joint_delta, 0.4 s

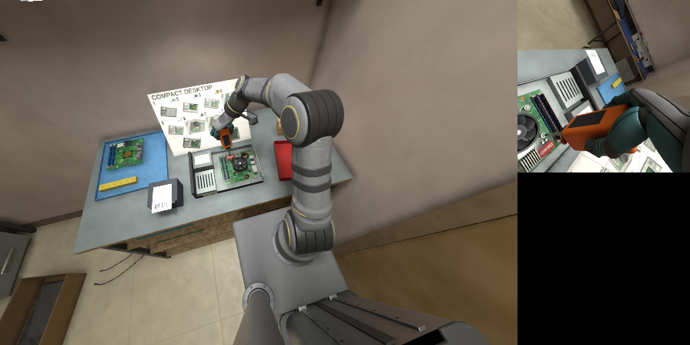R joints 9 27 18 93 34 57 -116, 501 141 220, 22 1 -98, -17 98 -3, 36, tips 12 14 104, 17 63 105, 3 63 105. Torso joints 588. Base. Camera 3 140 744, 49 -14 -86, -28 -96 0

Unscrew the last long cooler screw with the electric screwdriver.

R500507500501500497496485t503528492i500483496m501490497 B500500500
